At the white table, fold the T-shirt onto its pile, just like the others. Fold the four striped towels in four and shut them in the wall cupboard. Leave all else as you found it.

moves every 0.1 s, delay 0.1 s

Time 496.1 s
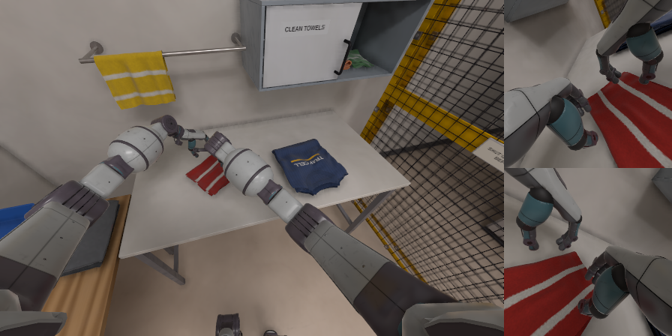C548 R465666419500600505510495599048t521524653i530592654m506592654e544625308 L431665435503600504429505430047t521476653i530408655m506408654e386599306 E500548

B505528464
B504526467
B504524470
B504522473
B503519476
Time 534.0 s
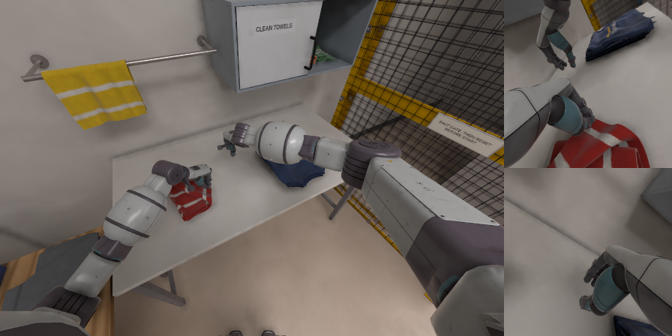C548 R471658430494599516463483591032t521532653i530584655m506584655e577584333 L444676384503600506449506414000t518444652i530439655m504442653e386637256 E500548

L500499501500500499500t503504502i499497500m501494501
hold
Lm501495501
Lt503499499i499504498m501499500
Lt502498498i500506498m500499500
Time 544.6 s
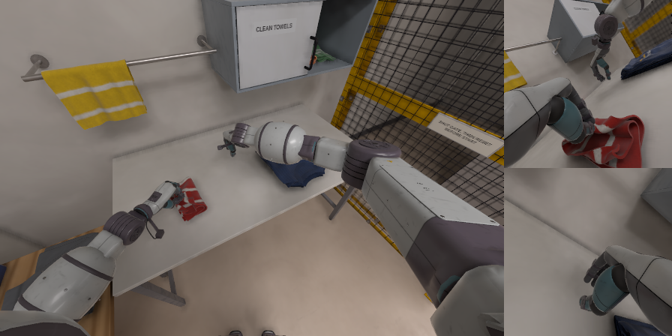C548 R471658430494599516463483591032t521532653i530584655m506584655e577584333 L422663361516583553476555420000t522456652i529444653m507440654e365624206 E500548

L499501499501501500500
hold
L500500500500500500500
hold
L500501499
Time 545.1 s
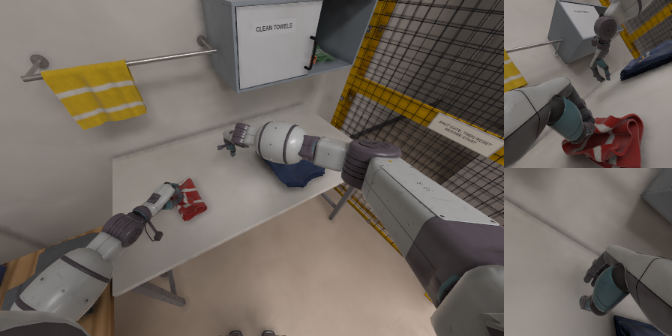C548 R471658430494599516463483591032t521532653i530584655m506584655e577584333 L422664361517583553475556421000t522456652i529444653m507440654e364623205 E500548

L499502498499500500500
L497504496498500501500
L495506494497500501500
L495508493496500501500
L495509493496500501500
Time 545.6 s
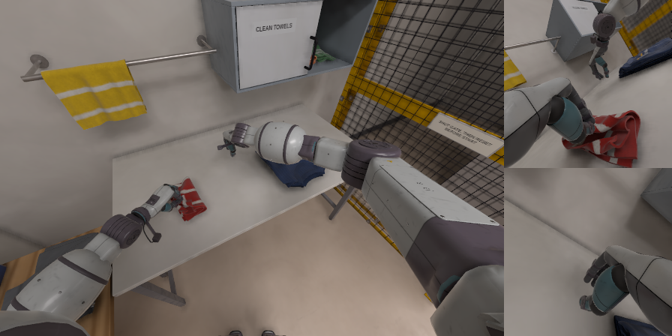C548 R471658430494599516463483591032t521532653i530584655m506584655e577584333 L420666358516585550475552419000t522456652i529444653m507440654e362621205 E500548

L496510495494500502500
L497510496490500503500
L497508498490500503500
L498506499492500503500
L499503500495500502500
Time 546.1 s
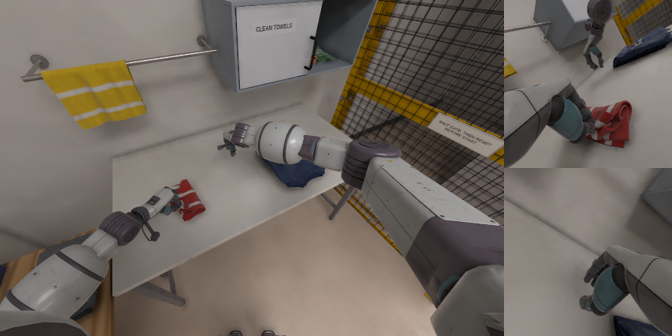C548 R471658430494599516463483591032t521532653i530584655m506584655e577584333 L418671356512592537473539412000t522456652i529444653m507440654e358617209 E500548

hold
L500500499
hold
hold
L501500501t503473490
L501499502t502484495i501499500m499499498
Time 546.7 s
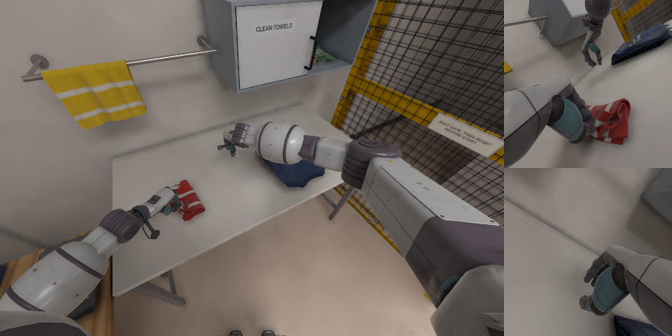C548 R471658430494599516463483591032t521532653i530584655m506584655e577584333 L418672356511593536472537411000t522456652i529444653m507440654e358617210 E500548

L501499502t500508500i501478503m499484500
L500498502t499526502i501461502m499468502
L500498502t499532503i501466501m500466501
L501498502t500520501i500478499m500479500
L501499502t500506499m500492499
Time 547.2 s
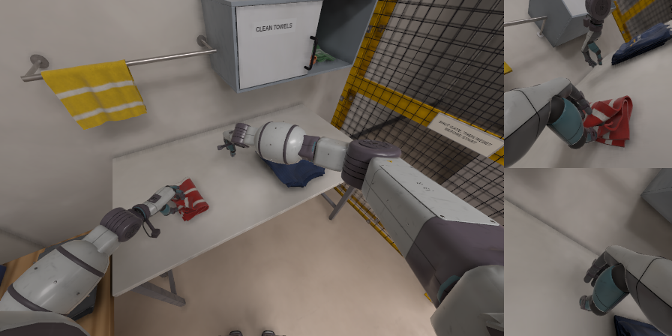C548 R471658430494599516463483591032t521532653i530584655m506584655e577584333 L418671357511593536472537411054t521481654i530406655m506406655e358617211 E500548

L501499502
L500498502
L500498502
L500498502
L501499502
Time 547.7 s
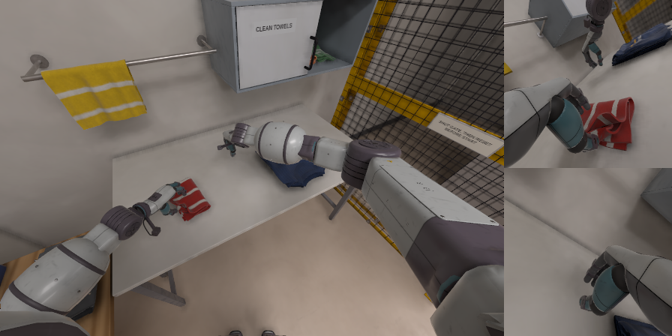C548 R471658430494599516463483591032t521532653i530584655m506584655e577584333 L419670358511593536472537411060t521482653i530401655m506402655e358617212 E500548

hold
L501499501
L500499501
hold
hold
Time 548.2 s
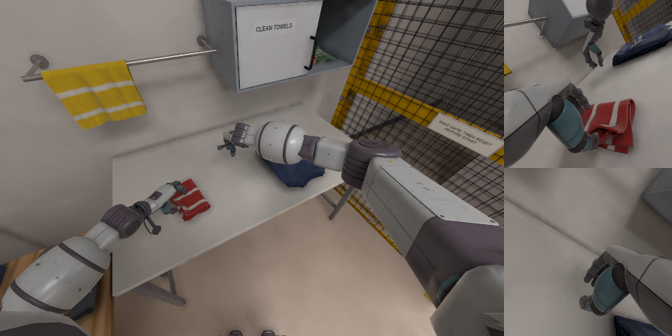C548 R471658430494599516463483591032t521532653i530584655m506584655e577584333 L419669358511593536472537411060t521482653i530401655m506402655e358618213 E500548

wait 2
R497500498500499500500t500497501i500503500m500503500 L498495496
R492500496499498500500t500493501i500507500m500507500e496496503 L495489491501499500500
R485499493498498500500t500490500i500509500m500509500e491495504 L490481484501498500500
R480499490497497499500t500489500i500510500m500511500e486496504 L485475478501496499500
R475499488497497498500i500508500e483497504 L480474475502494499500
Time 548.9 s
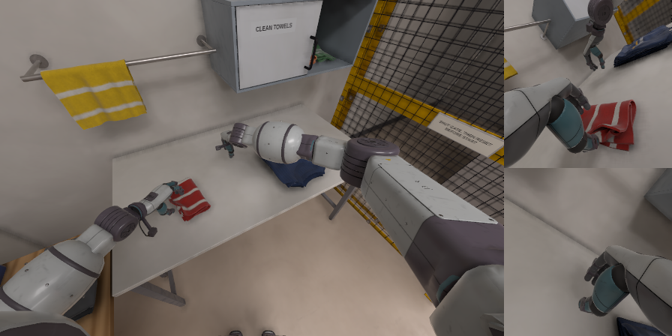C548 R467658428493599514460485590048t521524654i530592655m506592655e574582334 L415663353511592537474538411060t521482653i530401654m506402655e355613204 E500548

R473500487497497498500e481497505 L478478473502492500500
R472501485497496498500e481498504 L476480472502491500500
R472499485497496498500e480497503 L474479473503491500500
R471499485497497498500e478497503 L471481472502491500500
R469500484497497498500e477498503 L469484471502490500500
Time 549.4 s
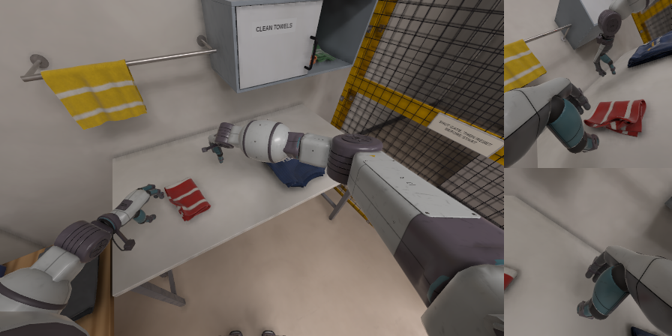C548 R452658420496600508454491588060t521518654i530598655m506598655e563581337 L402651339506590542488543410060t521482653i530401654m506402655e360609182 E500548

R468500483497496498500e477499502 L467486471502490501500
R468499483497496498500e476499501 L466488471502490501500
R469499483497497499500e475498501 L465490472502491500500
R470500483497497499500 L465494474502491500500
R477499488498498499500 L473496481502493501500
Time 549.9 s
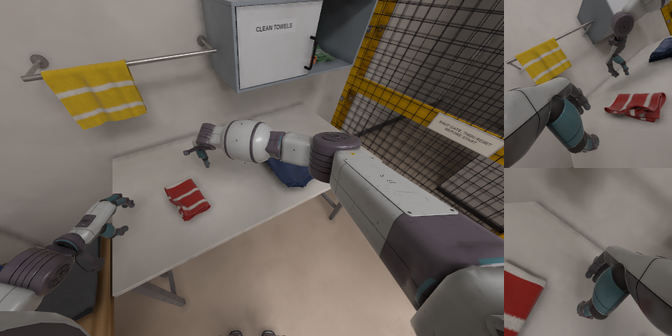C548 R434658410499600501447498585060t521518654i530598655m506598655e550580337 L382644323498589546505546411060t521482653i530401654m506402655e369604161 E500548

R485500492499499499500 L483499488501496501500
R494501497 L492500494
R498500499 L497500499500499500500
hold
R500500500
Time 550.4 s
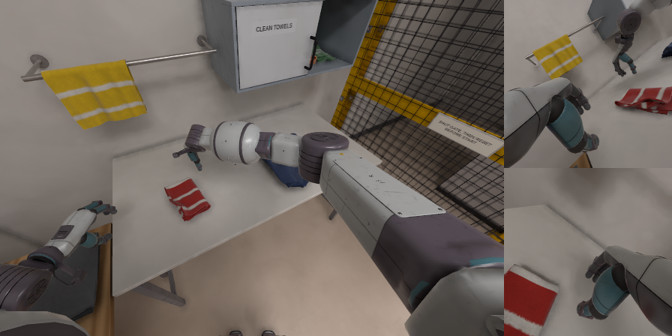C548 R430658407500600500447500585060t521518654i530598655m506598655e547581337 L377643319496588547509547412060t521482653i530401654m506402655e372603157 E500548

R499500499t500501500i500498500m500499500
R496501496499499500500
R492502493
R485505488499499499500
R479508484498499498500
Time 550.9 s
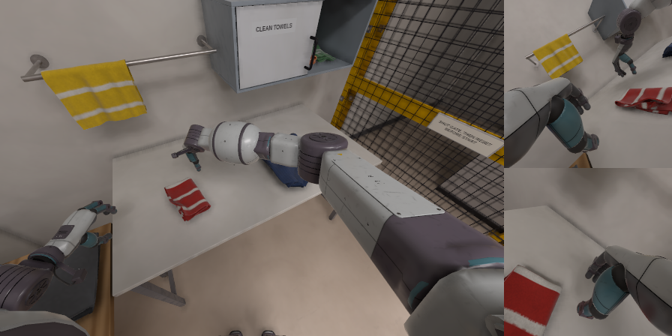C548 R427659405500600499446501584058t521519654i530597655m506597655e544581336 L377643319496588547509547412060t521482653i530401654m506402655e372603157 E500548

R476511481498499498500e478503497
R477514481498499498500e478504496
R479515482498498499500e478506494
R481517483497498499500e479507493
R482518485498499499500e480513491
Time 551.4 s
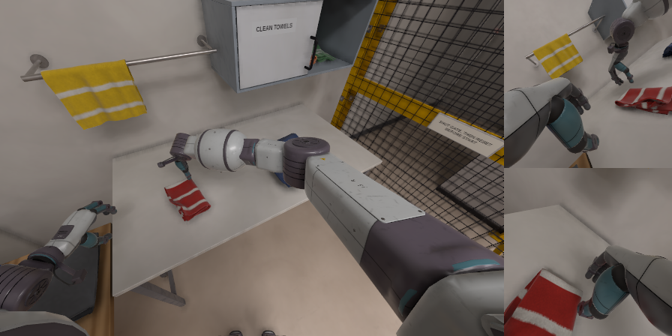C548 R415667395504600494443507582058t521519654i530597655m506597655e532584334 L377643320496588547509547412060t521482653i530401654m506402655e372603157 E500548

R484521486498499499500e481523487
R489517490499499499500e486519488
R493510494500499499500e491509493
hold
R500503499
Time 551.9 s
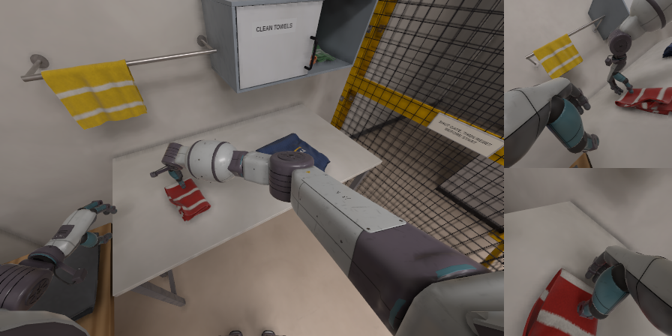C548 R410674390506600492442509581058t521519654i530597655m506597655e526591329 L377643319496588547509547412060t521482653i530401654m506402655e372603157 E500548

hold
hold
R500502499
R500504499
R500507500
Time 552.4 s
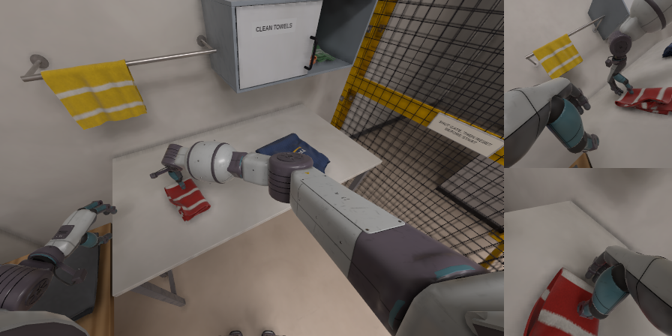C548 R410675390505600493442509581058t521519654i530597655m506597655e526592329 L377643319496588547509547412060t521482653i530401654m506402655e372603157 E500548

R500509500
R500510500
R500509501
R500507500
R500505500
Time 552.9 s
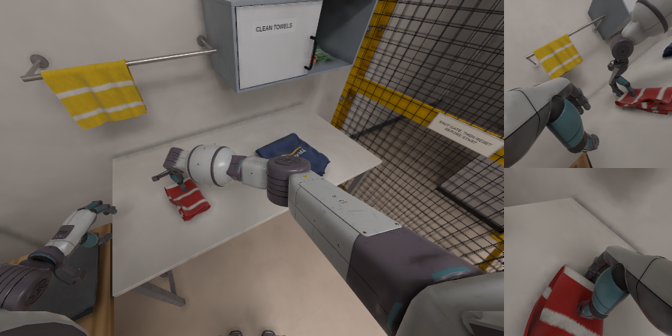C548 R409679390506600492442509581058t521519654i530597655m506597655e524594327 L377643319496588547509547412060t521482653i530401654m506402655e372603157 E500548

Rt501500499
R500503500 L500500500
hold
Rt501501500
hold
